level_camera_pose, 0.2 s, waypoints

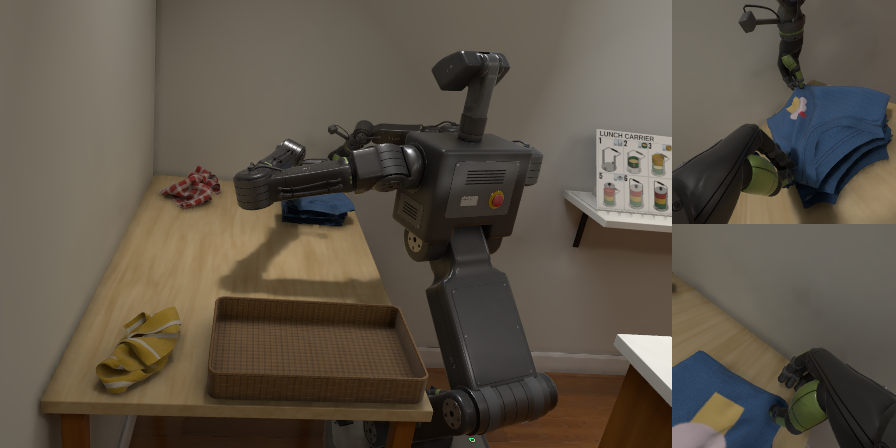R 59 648 2002, -23 95 -20, -35 12 93, 33, tips 15 23 124, 21 71 125, 4 70 125, -13 71 121, -27 72 110. L -48 637 1760, 0 99 17, -1 17 -99, 0, tips 15 -39 125, 21 -52 126, 5 -54 126, -12 -47 121, -28 -49 109. Base. Camera 722, 5 38 93, 99 -13 0
R515662751477595480465512593033t500500500i500500500m500500500r500500500l500500500 L488659690500599517499517401000t500500500i500500500m500500500r500500500l500500500 B500500500

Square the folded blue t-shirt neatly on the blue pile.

R515662751477595480466511593031t500501500i500499500r500499500l500501500 Lt504467484i498520491m500510495r500499500
